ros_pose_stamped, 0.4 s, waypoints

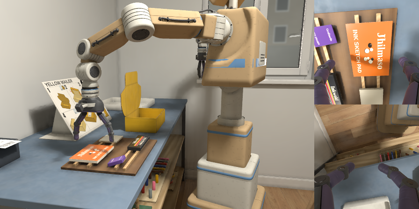R 294 -382 255, 0 0 -100, 0 100 0, 43, tips 0 -30 146, 0 30 147. L 359 564 86, -2 -1 -100, 96 29 -2, 121, tips 0 69 146, 0 -68 147. Base. Camera -266 1194 362, 49 -85 -18, -87 -50 -1
right_pose: {position: {x: 0.2941, y: -0.3820, z: 0.2551}, orientation: {x: -0.001, y: -1.000, z: 0.000, w: 0.001}}
right_gripper: {position: 0.0434}
right_thumb: {thumb_x: 0.0000, thumb_y: -0.0304, thumb_z: 0.1458}
right_index: {index_x: 0.0000, index_y: 0.0296, index_z: 0.1466}
left_pose: {position: {x: 0.3588, y: 0.5638, z: 0.0862}, orientation: {x: -0.596, y: -0.803, z: 0.010, w: 0.003}}
left_gripper: {position: 0.1210}
left_thumb: {thumb_x: 0.0000, thumb_y: 0.0692, thumb_z: 0.1459}
left_index: {index_x: 0.0000, index_y: -0.0685, index_z: 0.1467}
base: {forward: 0.0000, left: 0.0000, turn_left: 0.000}

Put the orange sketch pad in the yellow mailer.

right_pose: {position: {x: 0.2940, y: -0.3820, z: 0.2550}, orientation: {x: -0.001, y: -1.000, z: 0.000, w: 0.000}}
right_gripper: {position: 0.0440}
right_thumb: {thumb_x: 0.0000, thumb_y: -0.0307, thumb_z: 0.1459}
right_index: {index_x: 0.0000, index_y: 0.0302, index_z: 0.1461}
left_pose: {position: {x: 0.3606, y: 0.5695, z: 0.0845}, orientation: {x: -0.589, y: -0.808, z: 0.007, w: 0.001}}
left_gripper: {position: 0.1214}
left_thumb: {thumb_x: 0.0000, thumb_y: 0.0691, thumb_z: 0.1465}
left_index: {index_x: 0.0000, index_y: -0.0689, index_z: 0.1469}
